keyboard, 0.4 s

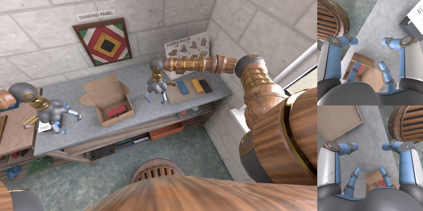R -9 736 507, 0 100 0, -80 0 -60, 99, tips 0 -60 179, 60 0 179, 0 59 179, -60 0 179. L -534 695 300, 0 100 0, -98 0 -18, 100, tips 0 59 179, 60 0 178, 0 -60 179, -60 0 179. Base. Camera 1693, 0 86 50, 100 0 0

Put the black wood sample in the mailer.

R> d106 r4 w50 e12
